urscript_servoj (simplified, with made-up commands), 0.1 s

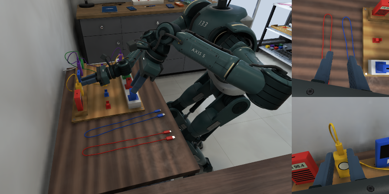R joints 67 -2 -86 63 -12 -55 -92, 678 97 102, 96 17 -22, 17 -98 0, 24. L joints 129 82 -108 123 85 -82 -138, 434 353 237, 51 1 -86, 0 -100 -1, 28. Torso joints 291. Base. Camera 436 890 614, -6 -78 -62, -100 8 0
right: servoj([1.1699, -0.0290, -1.4938, 1.1015, -0.2037, -0.9547, -1.5972])
right: rq_move(199)
left: servoj([2.2440, 1.4281, -1.8827, 2.1544, 1.4860, -1.4249, -2.4148])
left: rq_move(191)
set_torso([0.291])
set_base([0.000, 0.000, 0.0000])

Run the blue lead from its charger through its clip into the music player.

right: servoj([1.1842, 0.0366, -1.4599, 1.3166, -0.0718, -1.1198, -1.6974])
left: servoj([2.2434, 1.4291, -1.8831, 2.1555, 1.4850, -1.4244, -2.4144])
set_base([0.000, 0.000, -0.0001])
